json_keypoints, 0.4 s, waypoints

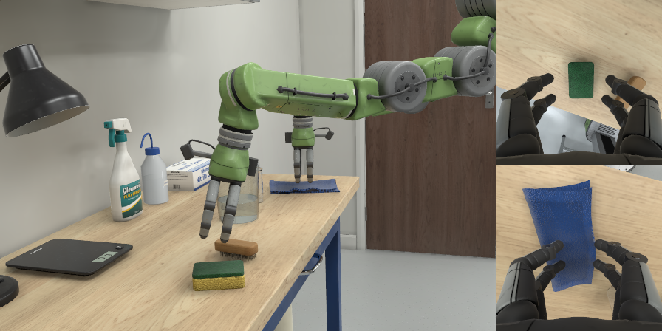R 576 -121 49, 0 0 -100, -22 98 0, 46, tips 18 -31 146, 18 31 146, -18 31 146, -18 -32 146. L 557 587 117, 24 9 -97, 34 -94 0, 78, tips 18 47 146, 18 -47 147, -18 -47 147, -18 47 147. Camera 150 1498 423, 34 -92 -20, -94 -34 -5
{"right": {"points": [576.1, -120.6, 168.6, 583.3, -153.2, 48.7, 569.0, -88.9, 48.4], "thumb": [18.3, -31.0, 146.2], "index": [18.4, 30.9, 146.4], "middle": [-18.4, 30.9, 146.4], "ring": [-18.4, -31.6, 146.3]}, "left": {"points": [528.3, 576.1, 232.6, 574.1, 541.2, 116.5, 540.6, 633.1, 116.8], "thumb": [18.4, 47.2, 146.4], "index": [18.4, -46.7, 146.6], "middle": [-18.4, -46.7, 146.6], "ring": [-18.4, 46.7, 146.6]}}

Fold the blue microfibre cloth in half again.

{"right": {"points": [561.6, -133.1, 196.1, 559.5, -165.0, 76.0, 563.9, -100.7, 76.2], "thumb": [18.3, -30.0, 146.2], "index": [18.4, 29.9, 146.3], "middle": [-18.4, 29.9, 146.4], "ring": [-18.4, -29.6, 146.3]}, "left": {"points": [528.0, 576.3, 232.6, 573.9, 541.2, 116.5, 540.3, 633.5, 116.8], "thumb": [18.4, 46.6, 147.2], "index": [18.4, -47.0, 146.6], "middle": [-18.4, -47.0, 146.6], "ring": [-18.4, 47.1, 146.6]}}
